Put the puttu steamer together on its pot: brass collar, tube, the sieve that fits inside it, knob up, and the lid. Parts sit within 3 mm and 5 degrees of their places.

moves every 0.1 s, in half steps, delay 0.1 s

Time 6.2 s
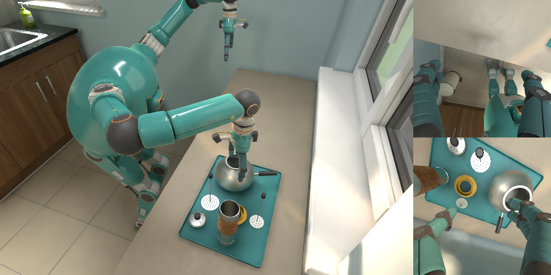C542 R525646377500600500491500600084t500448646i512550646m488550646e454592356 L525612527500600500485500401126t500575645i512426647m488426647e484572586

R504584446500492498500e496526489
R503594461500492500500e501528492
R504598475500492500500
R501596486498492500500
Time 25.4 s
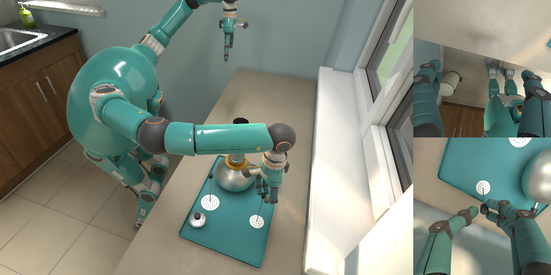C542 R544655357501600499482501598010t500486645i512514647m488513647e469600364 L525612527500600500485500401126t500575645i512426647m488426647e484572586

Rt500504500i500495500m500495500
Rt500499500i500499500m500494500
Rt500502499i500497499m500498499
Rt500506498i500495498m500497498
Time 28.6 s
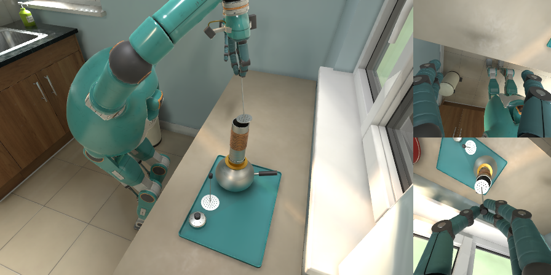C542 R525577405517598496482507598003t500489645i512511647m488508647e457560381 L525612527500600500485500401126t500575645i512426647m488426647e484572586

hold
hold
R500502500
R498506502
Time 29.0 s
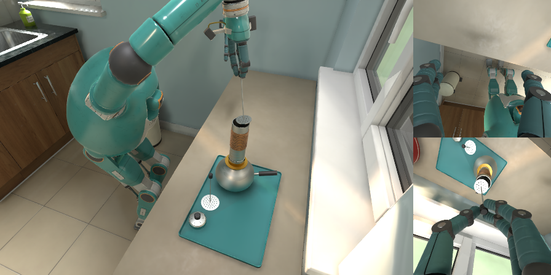C542 R525578405517598496482507598003t500489645i512511647m488508647e457560381 L525612527500600500485500401126t500575645i512426647m488426647e484572586

R497510505
R496510503
R496508503
R494508503
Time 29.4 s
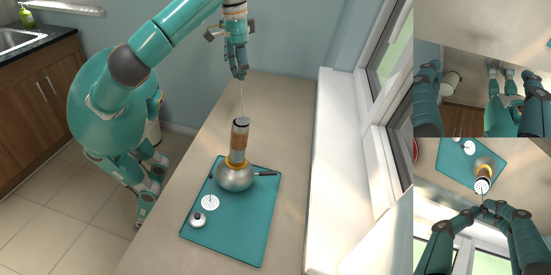C542 R524580406517598496482507598003t500489645i512511647m488508647e457561380 L525612527500600500485500401126t500575645i512426647m488426647e484572586

R492510503
R492508503
R494508503
R494508503
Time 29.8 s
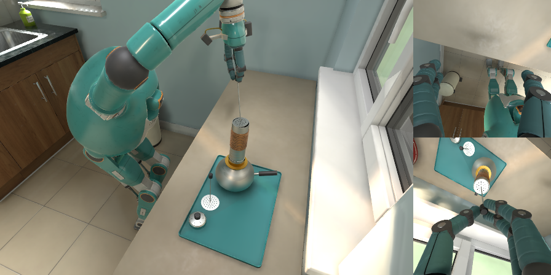C542 R523582407517598496482507598003t500489645i512511647m488508647e456562378 L525612527500600500485500401126t500575645i512426647m488426647e484572586

R494510503
R496510501
R500508500
hold
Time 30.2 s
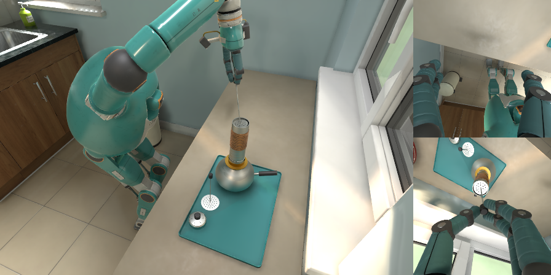C542 R522584407518598496482507598003t500489645i512511647m488508647e455562376 L525612527500600500485500401126t500575645i512426647m488426647e484572586

R500500500
hold
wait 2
R506518497501500504500
R511540494501500508500e508510497
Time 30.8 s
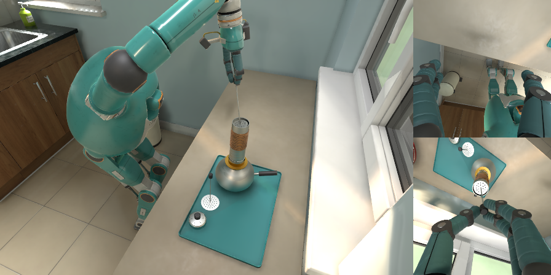C542 R522584407517598496482507598003t500489645i512511647m488508647e455563376 L525612527500600500485500401126t500575645i512426647m488426647e484572586

R519560490502500510500e511516494
R521568490502500512500
R523574490503500514500
R523576492503500514500
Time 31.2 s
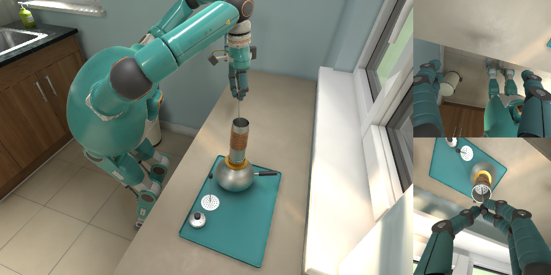C542 R526598405509600497482504598003t500489645i512511647m488508647e458566375 L525612527500600500485500401126t500575645i512426647m488426647e484572586

R519576492502502512500
R513576494502502510500e513522492
R506564497
R502546500
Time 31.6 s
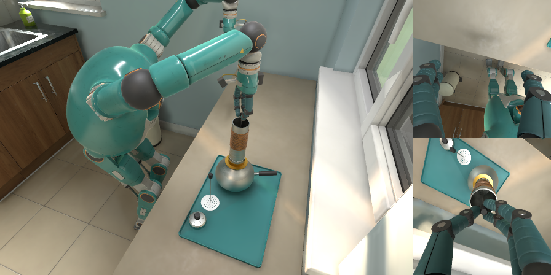C542 R529615403500600499482501598003t500489645i512511647m488508647e463572374 L525612526500600500485500401126t500575645i512426647m488426647e484572586

R502532498
R500520500
R500510500
hold
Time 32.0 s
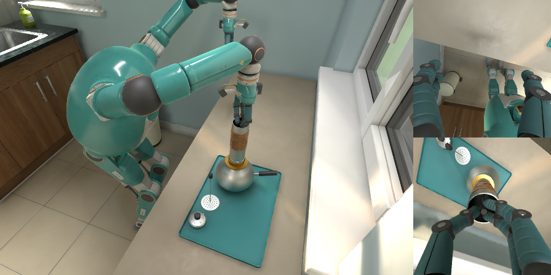C542 R529621403500600499482501598003t500489645i512511647m488508647e463575371 L525612527500600500485500401126t500575645i512426647m488426647e484572586

hold
Rt500504499i500496499
R500498500t500501500i500499500m500499500
R500496500t500499500i500501500m500501500
R500490500t500498500i500502500m500502500
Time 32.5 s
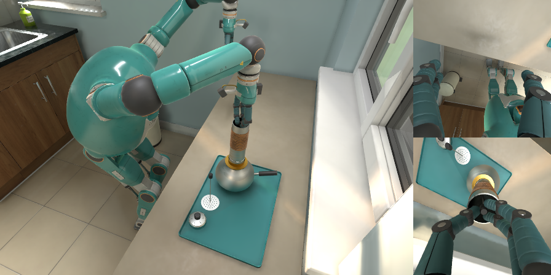C542 R529621403500600499482501598004t500488646i512511647m488508647e463575371 L525612527500600500485500401126t500575645i512426647m488426647e484572586

R498474498t500497500i500503500m500504500
R493458493t500496500i500504500m500505500
R472456469t500488500i500511499m500514500
R448470440t500483500i500516499m500518500e446496463
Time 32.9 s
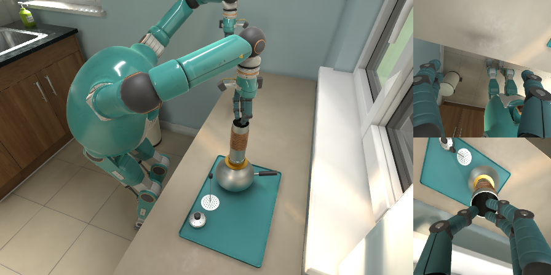C542 R528614402500600499482501598012t500485646i512515647m488513647e462574372 L525612527500600500485500401126t500575645i512426647m488426647e484572586

R438498426e434508449
R437524424e431524444
R442548429
R447562434
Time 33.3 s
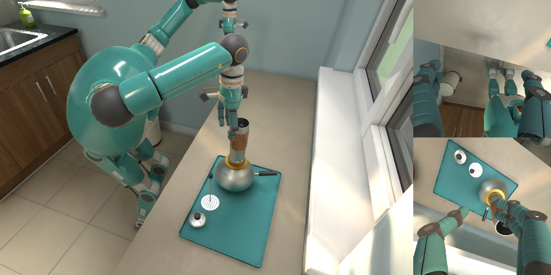C542 R514616386501600499482501598043t500469646i512529646m488529647e449576362 L525612526500600500485500401126t500575645i512426647m488426647e484572586

R453570442
R457576445
R460582446
R462584450
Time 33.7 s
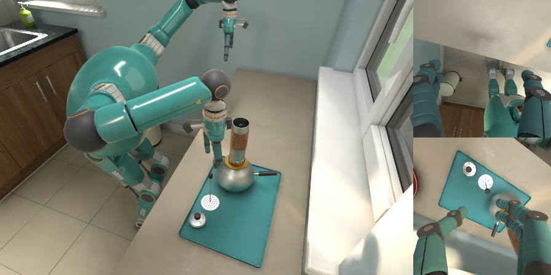C542 R504632373500600499482501598044t500469646i512530646m488530647e435585352 L525612527500600500485500401126t500575645i512426647m488426647e484572586

R466588457
R470592461
R475596466
R479598473
